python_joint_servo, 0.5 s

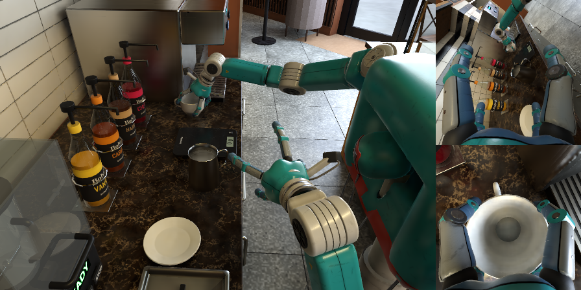R joints 37 51 -7 53 -137 66 -34, 587 -629 47, 46 -19 -87, -84 -40 -37, 99, tips 0 -60 123, 52 0 123, 0 52 123, -54 0 123. L joints 24 10 -16 138 59 -78 66, 344 9 278, 27 -93 -24, -95 -21 -24, 126, tips 0 73 123, 73 0 123, 0 -73 123, -73 0 123. Torso joints 638. Camera 414 496 673, 5 -80 -59, -100 -6 0
right.servo_j([0.640, 0.882, -0.119, 0.920, -2.393, 1.151, -0.595])
right.gripper.move(0.099)
right.move_thumb(0.000, -0.060, 0.123)
right.move_index(0.052, 0.000, 0.123)
right.move_middle(0.000, 0.052, 0.123)
right.move_ring(-0.054, 0.000, 0.123)
left.servo_j([0.413, 0.178, -0.272, 2.415, 1.030, -1.365, 1.150])
left.gripper.move(0.126)
left.move_thumb(0.000, 0.073, 0.123)
left.move_index(0.073, 0.000, 0.123)
left.move_middle(0.000, -0.073, 0.123)
left.move_ring(-0.073, 0.000, 0.123)
torso.move(0.638)

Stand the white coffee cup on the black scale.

right.servo_j([0.627, 0.906, -0.081, 1.041, -2.410, 1.255, -0.547])
right.gripper.move(0.084)
right.move_thumb(0.000, -0.052, 0.124)
right.move_index(0.038, 0.000, 0.123)
right.move_middle(0.000, 0.037, 0.123)
right.move_ring(-0.038, 0.000, 0.123)
left.servo_j([0.408, 0.179, -0.273, 2.416, 1.031, -1.363, 1.146])
torso.move(0.639)
